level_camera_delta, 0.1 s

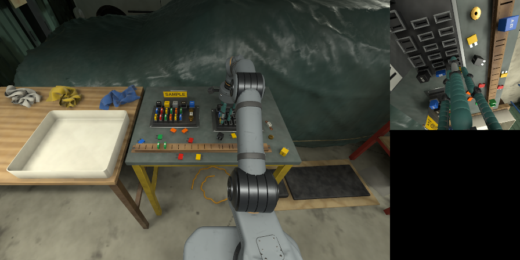R 154 688 687, -4 100 -1, 50 2 -87, 34. Base. Head 0 49. Camera 756, 0 75 66, 100 0 0

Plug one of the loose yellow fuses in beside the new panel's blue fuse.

R500508500500500500492 B500500500
